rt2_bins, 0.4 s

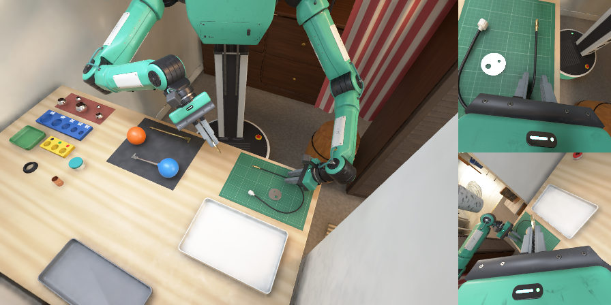R 676 -27 320, 49 55 -67, 46 -82 -34, 3. L 604 248 18, -29 -58 -76, -90 44 0, 24. Base. Camera 1084 31 842, -58 -2 -81, -4 100 0

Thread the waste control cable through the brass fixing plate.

0 128 128 128 128 128 128 255 128 128 128 128 128 128 255 128 128 128
